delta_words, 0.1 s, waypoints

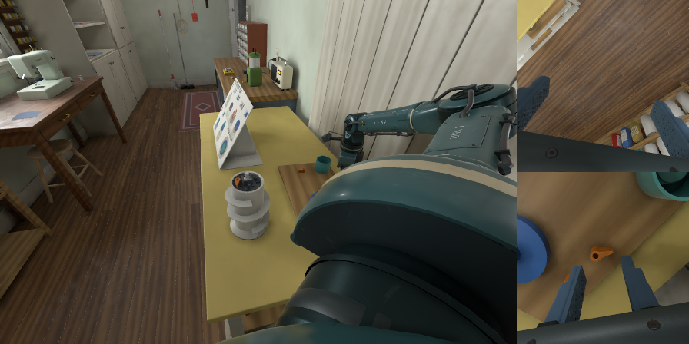R 299 481 586, 0 100 1, 44 -1 90, 39. L -342 0 96, 0 100 0, -64 0 -77, 110. Base. Head -50 38. Camera 1345, 0 62 79, 100 0 0

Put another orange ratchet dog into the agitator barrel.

R right 1 down 4 tipaway 0 L right 0 B500500500 E501500
